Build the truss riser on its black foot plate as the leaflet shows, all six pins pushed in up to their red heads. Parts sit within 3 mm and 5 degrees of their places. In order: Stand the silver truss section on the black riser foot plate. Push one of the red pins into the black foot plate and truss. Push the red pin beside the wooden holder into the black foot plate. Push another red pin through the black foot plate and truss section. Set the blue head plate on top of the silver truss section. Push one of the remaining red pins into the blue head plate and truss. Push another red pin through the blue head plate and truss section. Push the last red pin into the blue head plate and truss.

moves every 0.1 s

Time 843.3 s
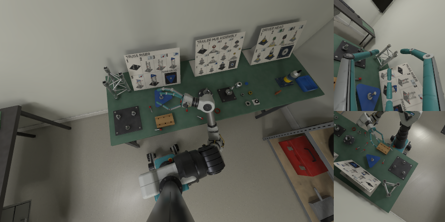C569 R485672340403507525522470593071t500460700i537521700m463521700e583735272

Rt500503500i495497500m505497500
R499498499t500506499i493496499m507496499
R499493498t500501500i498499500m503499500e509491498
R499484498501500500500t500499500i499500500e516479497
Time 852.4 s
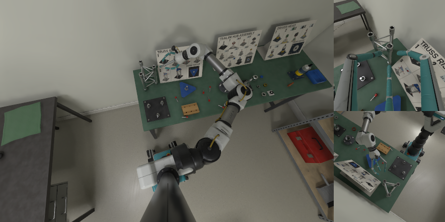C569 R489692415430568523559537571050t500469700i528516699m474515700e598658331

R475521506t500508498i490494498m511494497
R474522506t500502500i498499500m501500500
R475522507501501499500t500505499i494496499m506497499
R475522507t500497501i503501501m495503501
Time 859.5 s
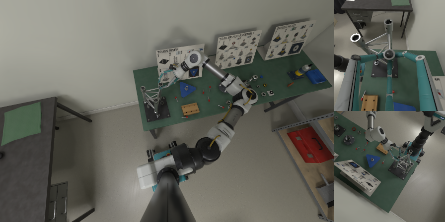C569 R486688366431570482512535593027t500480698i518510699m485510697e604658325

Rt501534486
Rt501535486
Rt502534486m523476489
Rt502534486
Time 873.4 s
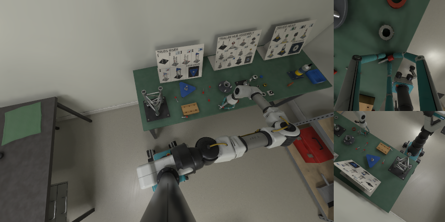C569 R621762358495600503501503400027t500480699i517510699m483510699e633651275

hold
Rt500505501i500500501m505497501
hold
Rt500506501i501500502m505497501
Rt500508499m506496499
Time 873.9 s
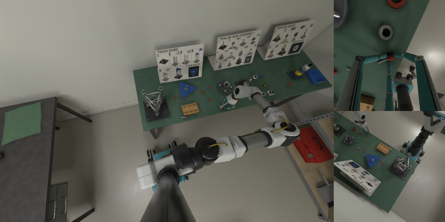C569 R621762358495600503501503400019t500486701i517510700m488507701e633651275

Rt500506499i502501501
Rt500505499m504497499
Rt500505499i502501500m506497499
Rt500507498m508496498
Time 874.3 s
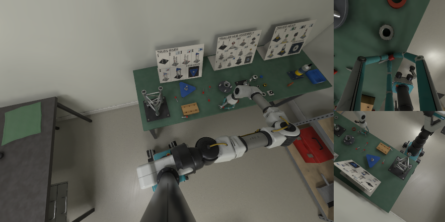C569 R621762358495600503501503400014t500491700i518510700m491506700e633651275

Rt500508497i501501499m509495497
Ri500500499
Ri498499499m508492496
Rt500505498i496498499m507490496
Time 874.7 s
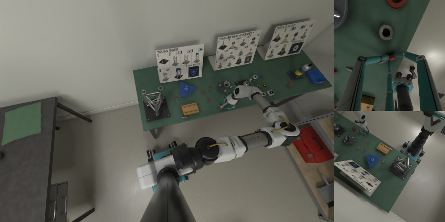C569 R621762358495600503501503400014t500492699i519511699m492507700e633651275

hold
hold
R498493499501499499500
R495485499502497499500
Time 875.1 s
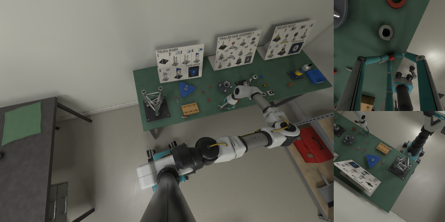C569 R621762358496600503501503400014t500491699i518511699m492505700e633651275

R488473500504495497500e503500487
R480463501507492496500
R468458502511489493500
R457458503515486490500
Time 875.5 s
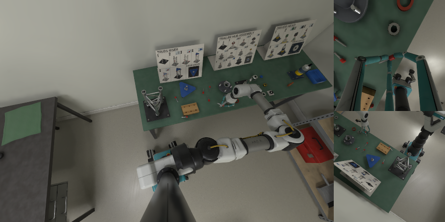C569 R615751359500599511511511401014t500491699i518511699m492505700e634650269

R444463505519483487500
R434470507522481485500e501498493
R425478508523480484500e499501507
R419483510523479484500e497505522
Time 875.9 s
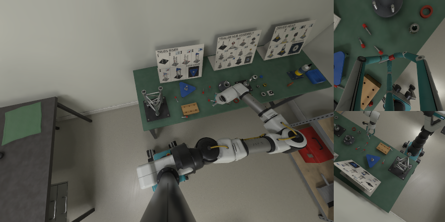C569 R596742363512593535534529410014t500491699i518511699m492505700e634649266

R415488511521478486500e494507537
R414491512517477488500e490509549
R413494514512477491500
R412496515506476494500
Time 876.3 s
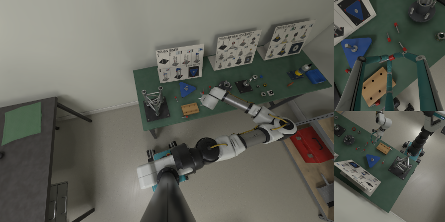C569 R569739369513583554558538428013t500491699i518511699m492505700e632651281

R413498516500476496500
R414500517493476498500
R417502518487477499500
R420505519481477499500e456505568
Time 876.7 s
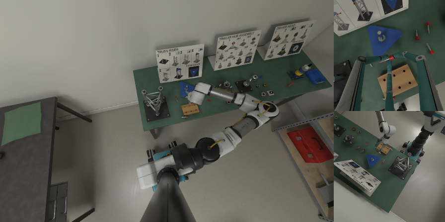C569 R542740375502587549576531443013t500491699i518511699m492505700e622655303

R424508519476477500500e449504566
R427510519473478500500e445505563
R431512517472479501500
R435514514472480501500
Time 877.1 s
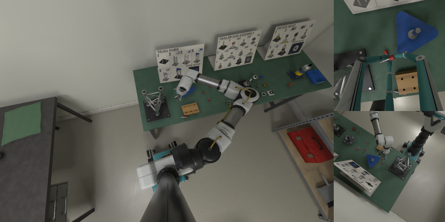C569 R519744379494598521588515456013t500491699i518511699m492505700e605657325

R441516510475483502500
R447517505478485502500
R456517500483489502500
R464515497488491502500
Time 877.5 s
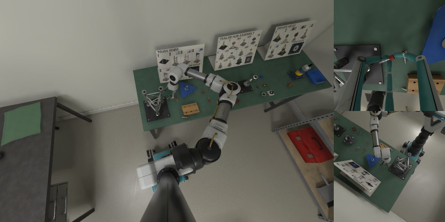C569 R503750379490599495594507468013t500491699i518511699m492505700e587662337

R475511495493495502500
R484507494
hold
R497501497500500500500
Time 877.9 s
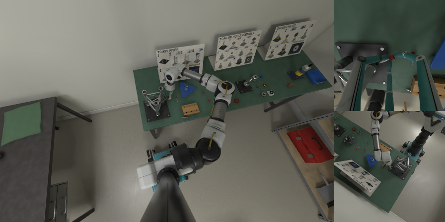C569 R498753378489599490595508471013t500491699i518511699m492505700e581665340

hold
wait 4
R499499498
R497499496500499500500
R496498495499499501500
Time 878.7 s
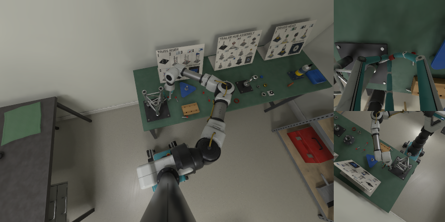C569 R497753377489599490595507471013t500491699i518511699m492505700e581665340

R494498494
R494498493499499501500
R494499493
R494499493
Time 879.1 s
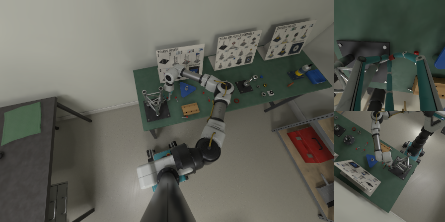C569 R496753376489599489596508472013t500491699i518511699m492505700e580665340

R494499493
R493498493
R493498493
R494498494
